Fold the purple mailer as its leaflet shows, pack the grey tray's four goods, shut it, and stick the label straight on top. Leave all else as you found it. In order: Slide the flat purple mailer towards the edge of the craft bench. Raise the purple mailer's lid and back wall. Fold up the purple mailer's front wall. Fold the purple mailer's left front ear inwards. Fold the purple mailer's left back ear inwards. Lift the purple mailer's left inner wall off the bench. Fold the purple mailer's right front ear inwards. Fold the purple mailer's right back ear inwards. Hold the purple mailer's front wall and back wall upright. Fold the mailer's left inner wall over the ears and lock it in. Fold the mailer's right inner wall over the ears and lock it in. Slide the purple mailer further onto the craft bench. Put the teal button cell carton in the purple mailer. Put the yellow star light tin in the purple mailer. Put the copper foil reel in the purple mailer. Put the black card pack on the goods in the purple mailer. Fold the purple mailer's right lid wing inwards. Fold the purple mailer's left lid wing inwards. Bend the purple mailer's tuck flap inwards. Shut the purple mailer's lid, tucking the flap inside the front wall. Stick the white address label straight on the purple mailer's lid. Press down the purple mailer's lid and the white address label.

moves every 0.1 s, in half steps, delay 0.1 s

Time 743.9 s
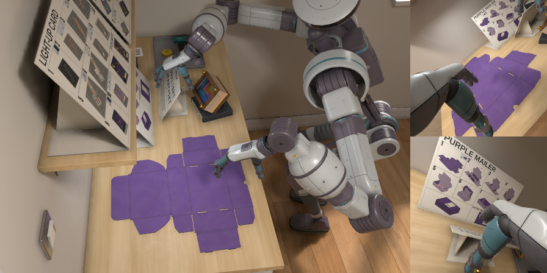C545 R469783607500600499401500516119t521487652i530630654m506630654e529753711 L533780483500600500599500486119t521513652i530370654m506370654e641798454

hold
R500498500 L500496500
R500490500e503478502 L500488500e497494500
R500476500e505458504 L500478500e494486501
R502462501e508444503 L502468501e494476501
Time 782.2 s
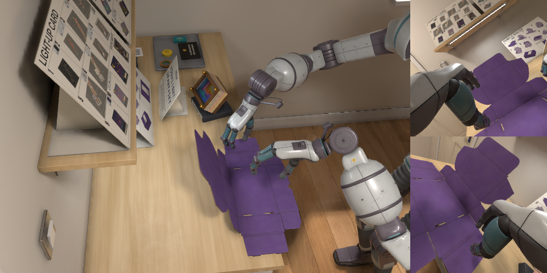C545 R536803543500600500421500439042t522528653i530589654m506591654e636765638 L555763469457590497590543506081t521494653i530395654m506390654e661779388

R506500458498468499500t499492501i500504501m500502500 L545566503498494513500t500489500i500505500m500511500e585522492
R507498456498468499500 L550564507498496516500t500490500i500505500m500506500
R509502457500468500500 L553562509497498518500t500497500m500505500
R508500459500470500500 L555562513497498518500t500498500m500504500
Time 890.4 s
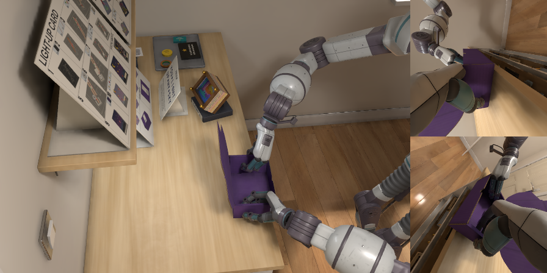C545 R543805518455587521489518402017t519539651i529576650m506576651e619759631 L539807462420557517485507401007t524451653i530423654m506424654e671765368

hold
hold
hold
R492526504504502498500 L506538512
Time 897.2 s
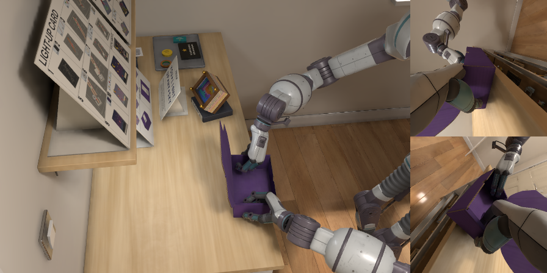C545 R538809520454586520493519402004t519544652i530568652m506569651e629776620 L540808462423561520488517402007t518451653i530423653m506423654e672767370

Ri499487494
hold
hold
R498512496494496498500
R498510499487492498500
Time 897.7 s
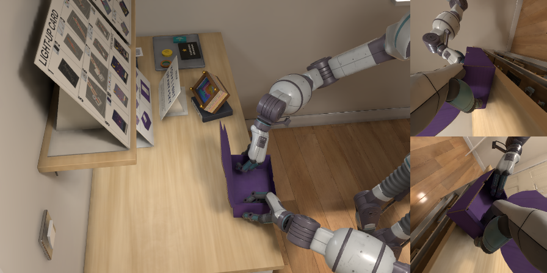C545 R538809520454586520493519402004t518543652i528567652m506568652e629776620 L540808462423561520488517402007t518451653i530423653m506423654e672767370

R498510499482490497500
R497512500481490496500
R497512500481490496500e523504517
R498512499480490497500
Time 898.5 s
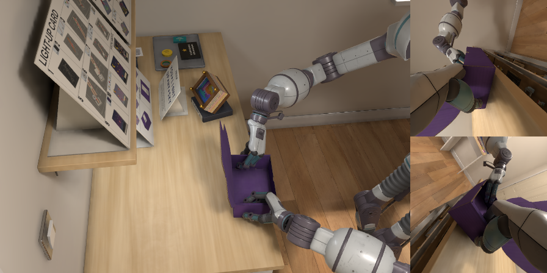C545 R538809521454589493506495400003t518545651i528569652m506569652e636775627 L540809462423561520488517402007t518451653i530423653m506423654e672767370

R498514493498498499500t507528488i501485493m500493496
hold
hold
R495512494495496511500t507525490i500487494
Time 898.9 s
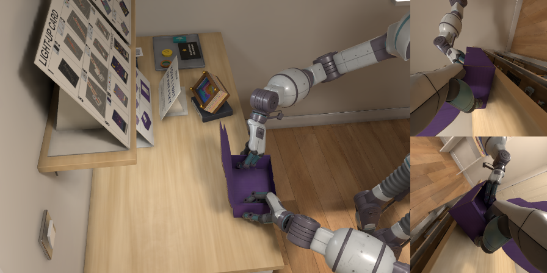C545 R538809521454588492507494400003t519546651i530570652m506570652e637775628 L540808462423561520487516402007t518451653i530423653m506423654e672767370

R492510494491492523500t506519494i499491497m501495498
R488510496488490531500t504515495i499495498m500498499
R484508495486490532500t503512497i500496499m500499500
R482506497485490534500t502510497i500498499m500500499
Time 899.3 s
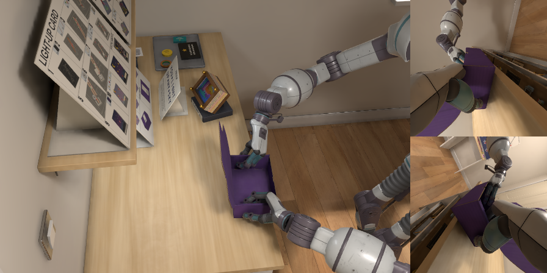C545 R537809520441579484513490401004t520545651i529570652m506570653e641775631 L540808462423560519487515402008t519452653i530423653m506424653e672767369

R482504497487490535500t502509498
R483506500487490535500t500508498i500499500m500500499
R480504500488492533500t499506499i500499500m500499500
R482506501492496521500 L504540515
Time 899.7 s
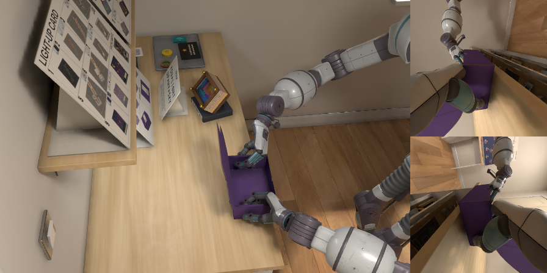C545 R535808520426561474523486404006t522546652i530572653m506572653e648776634 L540807462421559518486511402009t522453654i530423653m506425653e672766368

R486504499t497504499 L504538515
hold
Rt497506498i500497499m500497499
Rt496506498
R490510500 L504540515
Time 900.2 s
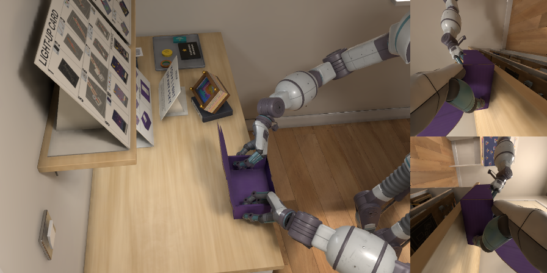C545 R534808520423557472524485404006t522545652i530572653m506572653e649775635 L540807462420557517485508401009t524453654i530423653m506425653e671765368

R490516500
R490520500
R490526500
R490530500
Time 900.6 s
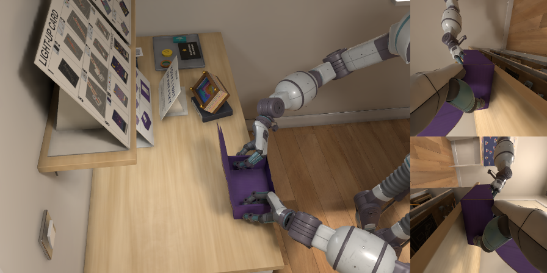C545 R534808520423557472524485404006t521545652i530572653m506572653e649775635 L540807462420557517486509401009t523453654i530423653m506425653e672765368

R490534500t502506499i500498500m500498500
R490536500500498507500
R490536500
R488538499
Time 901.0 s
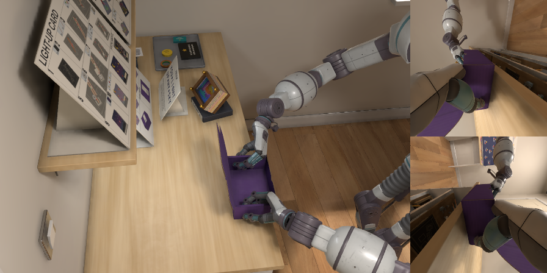C545 R534809520424559472523484404006t519546652i530572654m506572654e649775635 L540807462420558517486510401009t523453654i530423653m506425653e671765369

R488538499
hold
hold
hold
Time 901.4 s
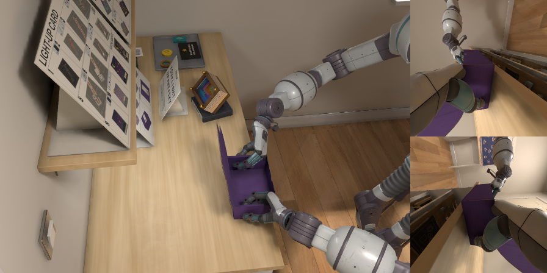C545 R534809520425560472523484404006t519546652i530572654m506573654e648775635 L540807462420558517486509401009t523453654i530423653m506425653e671765369

R494526501 L506524509507502510500
R499518502 L508512503500502517500
R497518500 L508512503502500514500
hold
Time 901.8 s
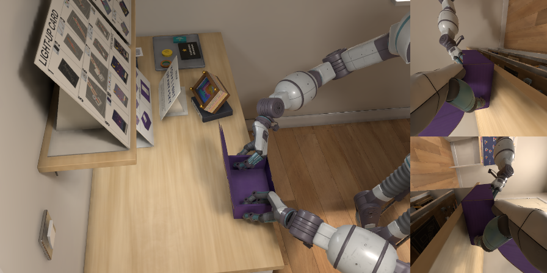C545 R535809520425560473522484404006t519546652i530572654m506573654e649775635 L540806461417554514485502401007t525452654i530423653m506425653e672765367

hold
R494518501
B501500500
B508497500
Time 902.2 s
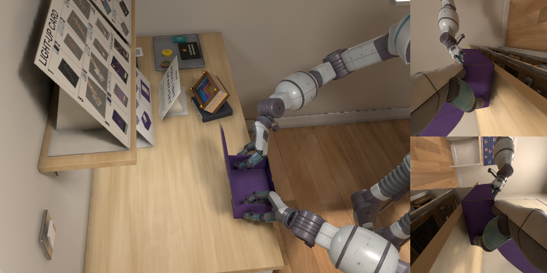C545 R534809520424559472523484404006t520546652i530572654m506573654e650775636 L540806461417555514488506401007t522451653i530423654m506424653e674766368

L504516505t501491497 B522491500
Lt501491497 B537484500
B548480500
R484522505t500507498i500496499m500496499 B553478500
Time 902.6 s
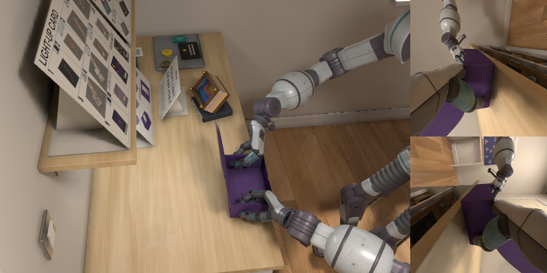C545 R528809522423557472524485404006t522546653i530572654m506573654e642776638 L534806463417553514488507401008t524452653i530423654m506424653e667766370

Lt498490497 B552479500
B544482500
Lt498491497 B531487500
B515493500
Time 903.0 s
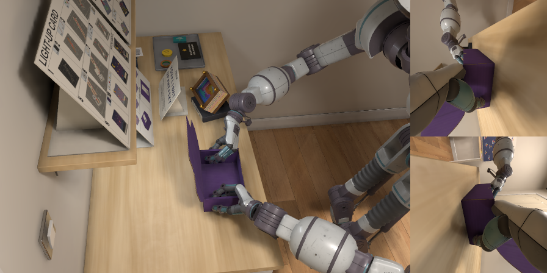C545 R505809528424559472523484404006t523546653i530572654m506572655e620775644 L511806469418555515487507401007t525452653i530423653m506424653e645766376

hold
hold
hold
hold
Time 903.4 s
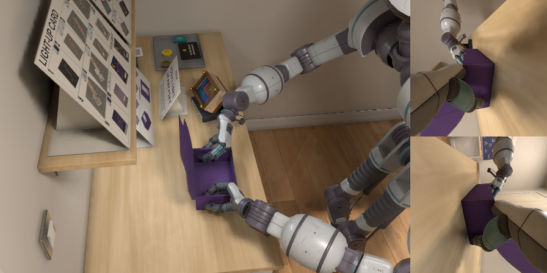C545 R501809530424559472523484404006t522546653i530572654m505572655e616775645 L507806471418555514488507401007t523451653i530423653m506424653e640766378

hold
hold
R498502499500500500500 L498502499500500500500
hold
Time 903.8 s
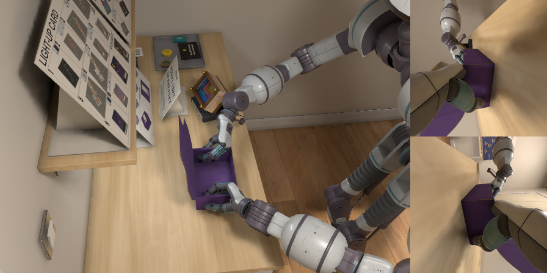C545 R501809530424559472523484404006t522546653i530572654m505572655e616775645 L507806471418555514488508401007t523451653i530423653m506424653e640766378

R496502499
hold
Li500502499m500503499
L500504503
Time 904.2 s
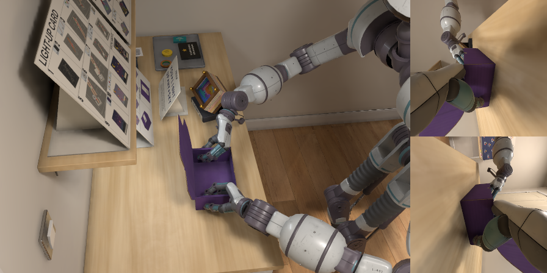C545 R500809529425560472523484404006t522546653i530572654m505572655e615775645 L506806470419557513489508401006t523450653i530422654m506423654e640766377

Lm500502500
hold
R500500500500500500500 L500500500500500500500
hold
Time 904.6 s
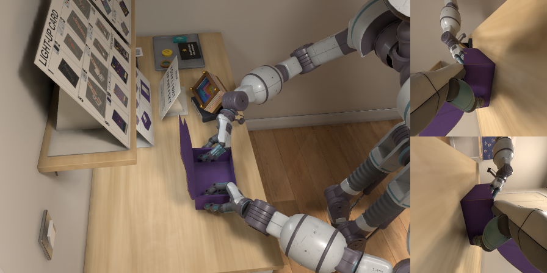C545 R500809530425560472523484404006t522545653i530572654m505572655e615775645 L506806470418556514489508401006t523450653i530423653m506424654e640766378

hold
hold
hold
Lt500493498m500502499
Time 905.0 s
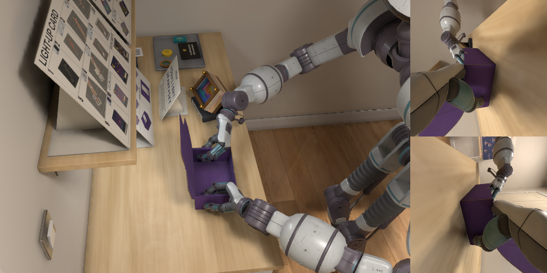C545 R500808530425560472523484404006t522545653i530572654m505572655e615775645 L506806470418556513489507401006t523450653i530423653m506424654e640766377

Rt500503499i500498499m500498499 Lt500497499i500501500m500501500
Rt500499500i500501500m500501500 Lt500501500i500499500m500499500
hold
Ri500501500m500501500 Lt500501500i500499500m500499500
Rt500499500i500501500m500501500 Li500499500m500499500
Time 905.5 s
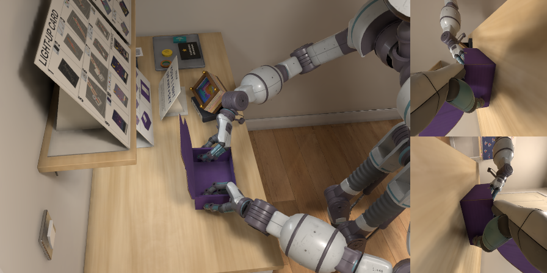C545 R500809530425560472523484404009t522544653i530573654m505573655e615775645 L506806470418556513489507401009t523452653i530421653m506423654e640766377

Rt500498500i500502500m500502500 Lt500501500i500498500m500498500
Rt500494500i500506500m500506500 Lt500506500i500494500m500495500
Rt500491500i500509500m500509499 Lt499515500i500489501m500491500
Rt500488500i500512500m500511499 Lt499518500i500486501m500489500
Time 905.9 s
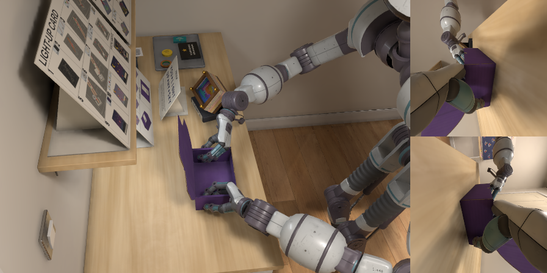C545 R500809530425560472523484404016t522540653i530577654m505577655e615775645 L506806470418556513489508401016t523455653i530418653m506419654e640766377

Rt500488500i500512501m500511500 Lt499517500i500487501m500489500
Rt500491500 Li500492500m500494500
R500502500 Li500497500m500498500
Li500501500m500501500
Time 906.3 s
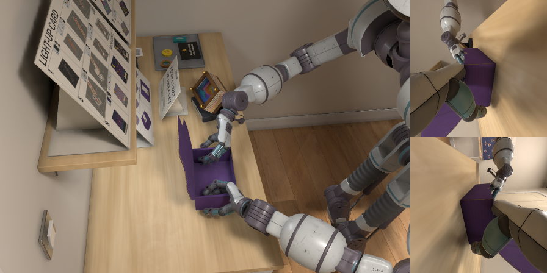C545 R500809530425560472523484404041t522528653i530590655m505589654e615775645 L506806470418556513489508401047t522473653i530403654m506408654e640766377

L500502500i500502500m500502500
Li500503500
Li500503500
R504486501 L506486502i500503500
R514462501 L513464502500502503500i500503500
R529436504502502497500 L521434505500500497500i500503500
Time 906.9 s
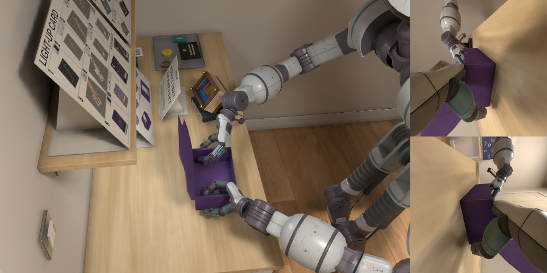C545 R500808530425560472523484404043t522526653i530590655m505590655e615775645 L506805470418556513489508401046t522474653i530407654m506410654e640766377

R543424509504504488500 L529414511501498488500
R549434511508508479500 L528410516501494478500
R549462514512512469500 L523426519500492470500
R549484514513514465500e496500499 L516444522500490463500
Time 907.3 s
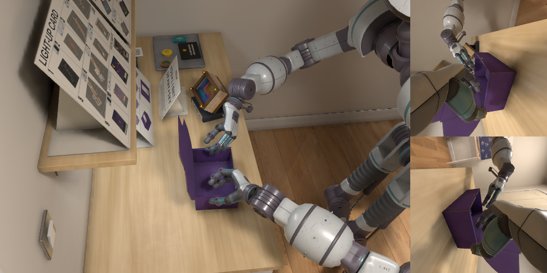C545 R508794531429566476519485403043t522526653i530590655m505590655e616771650 L512790472422562512491508401044t522474653i530410654m506410654e640760373

R548490515513516465500 L512450521500488463500
R548492515514516463500 L513452522500488463500
R547490517514514463500 L515452521500488463500
R548492515514514463500 L516452522501488461500
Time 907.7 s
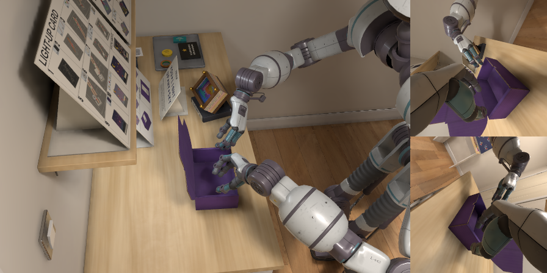C545 R519792535445583490505491401043t522526653i530590655m505590655e615771650 L516780476439579506501509400044t522474653i530410654m506410654e630757374

R551496515514516463500 L513454522501488461500
R554500517513516462500 L512456521500488463500
R562506520513516462500 L513456522500490463500
R573518526512516464500 L515456521498490462500
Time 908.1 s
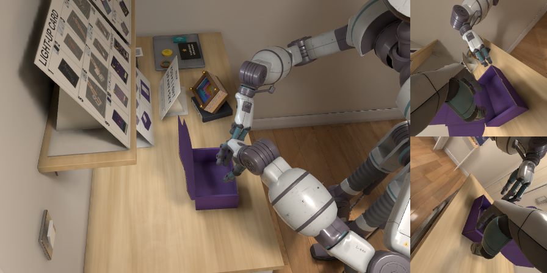C545 R530791538466594503493500400043t522526653i530590655m505590655e611768650 L520771480462592503512508401044t522474653i530410654m506410654e618754378

R584530527509518467500 L515454521499488460500
R592542530504518471500e554500527 L513458519500488463500
R595550532502518474500e570498533 L511464518501490468500
R595554532501518478500e577492537 L508472513500494476500
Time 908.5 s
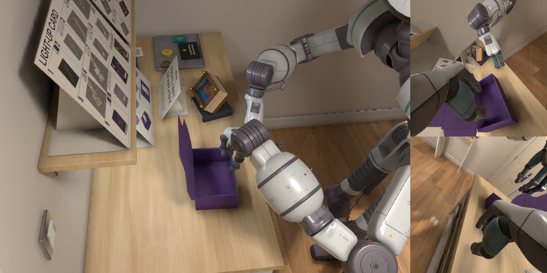C545 R548797544489599511482509402043t522526653i530590655m505590655e617767654 L524762484487599500521503402044t522474653i530410654m506410654e605750383

R593556528501518481500 L506480509499496484500
R593562518498520486500 L502492504499498492500
R591568512496522492500 L502498501
R588574502494524498500
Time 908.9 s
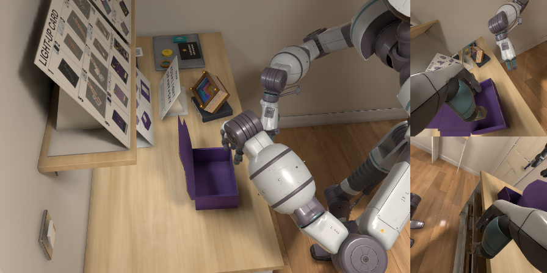C545 R568808550504599511470512405043t522526653i530590655m505590655e633765661 L526758486500600500525500403044t522474653i530410654m506410654e600748386

R584578494492526504500
R583580488490528507500e634512493
R580580489490528507500e642514482
R567568490491522509500
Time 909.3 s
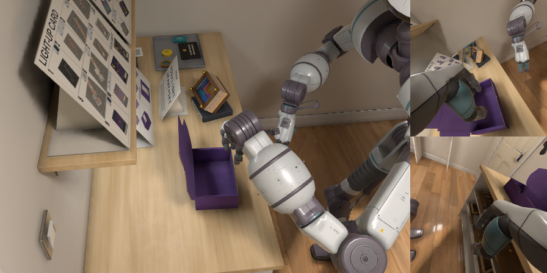C545 R585824549504600505453506412043t522526653i530590655m505590655e657766664 L526758486500600500525500403044t522474653i530410654m506410654e600748386

R550552492495516506500
R528530496496510505500
hold
R500502500
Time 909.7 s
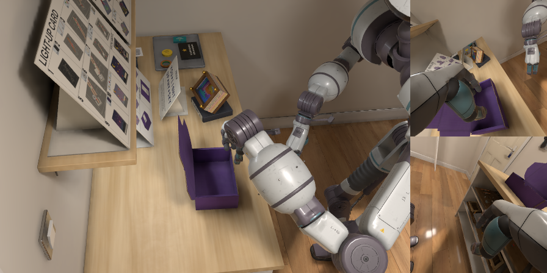C545 R596835547501600500442501418043t522526653i530590655m505590655e677767660 L526757486500600500525500403044t522474653i530410654m506410654e600748386

hold
hold
hold
hold
R504500501
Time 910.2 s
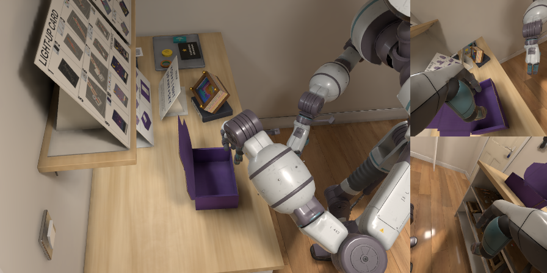C545 R596836547500600500442500419043t522526653i530590655m505590655e678767660 L526758486500600500525500403044t522474653i530410654m506410654e600748386

R504498501
hold
hold
hold
Re506504495
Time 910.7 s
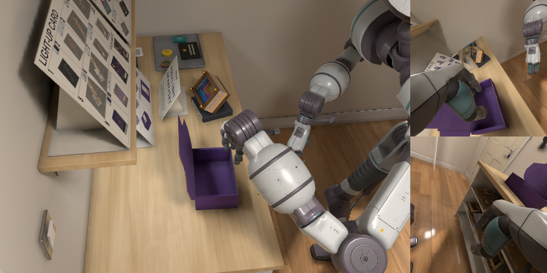C545 R597835547500600500442500419043t522526653i530590655m505590655e678767660 L526758486500600500525500403044t522474653i530410654m506410654e600748386

Re527516480
R500500500e546526464
Re554530453
Re556530447
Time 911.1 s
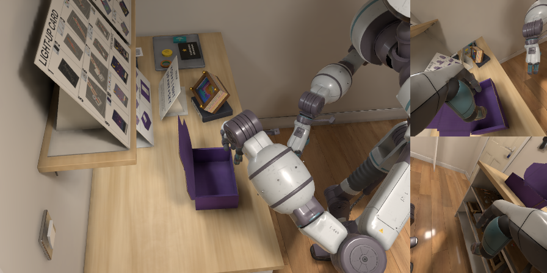C545 R597835547500600500442500419043t522526653i530590655m505590655e683770656 L526758486500600500525500403044t522474653i530410654m506410654e600748386

R498500499e556530444
Re554530440
Re552530436
R499500502502500501500e551530433
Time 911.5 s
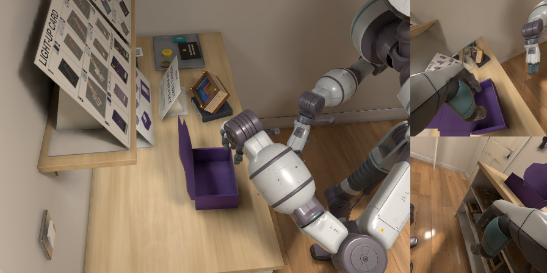C545 R597835547500600499442500418043t522526653i530590655m505590655e694775645 L526758486500600500525500403044t522474653i530410654m506410654e600748386

Re549528429
Re547528425
R498500499e544526423
Re541526421
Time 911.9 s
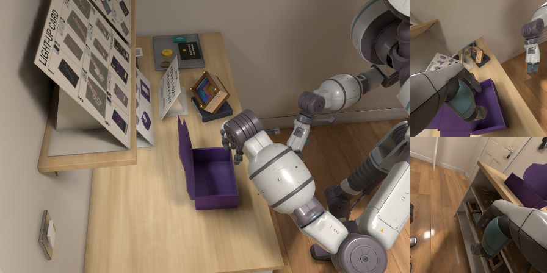C545 R597835548500600500442500418043t522526653i530590655m505590655e704781631 L526758486500600500525500403044t522474653i530410654m506410654e600748386

Re538524417
Re535522414
R497498500e532520412
Re529518410
